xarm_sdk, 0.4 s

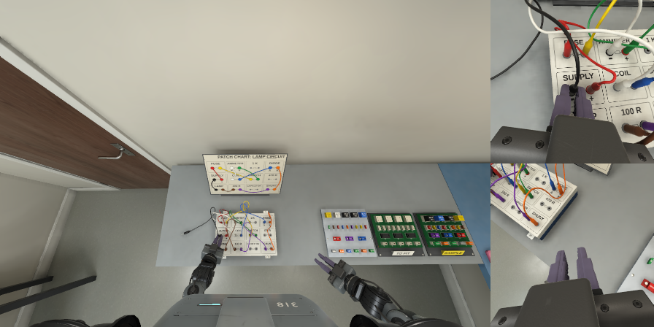R 84 -324 205, 45 46 -77, 71 -70 0, 17. L 160 138 68, 65 -17 -74, -26 -97 0, 10. Base. Head 0 69. Camera 216 0 1016, 36 0 -93, 0 -100 0
right.set_servo_cartesian([83.8, -323.7, 205.4, -179.8, -40.0, 45.3])
right.set_gripper_position(155)
left.set_servo_cartesian([160.0, 137.6, 68.4, 179.7, -42.0, -14.7])
left.set_gripper_position(92)
base.move(0.0, 0.0, 0.0)
head.move(-0.1, 68.8)

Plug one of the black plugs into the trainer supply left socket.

right.set_servo_cartesian([83.8, -324.0, 205.4, -179.8, -40.0, 45.3])
left.set_servo_cartesian([156.2, 139.0, 56.7, 179.8, -41.2, -14.7])
left.set_gripper_position(3)
